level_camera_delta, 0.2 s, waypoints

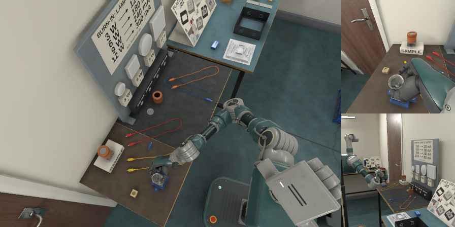R -141 1084 167, -28 71 -64, -91 2 42, 25, tips 15 18 124, 15 72 125, 7 44 64, -9 41 57, -21 41 52. Base. Camera 1185, -6 91 42, 100 7 0

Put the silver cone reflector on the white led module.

R508508504500500499486t501511498i501488498m500501499r499501499l500500500 B500500500
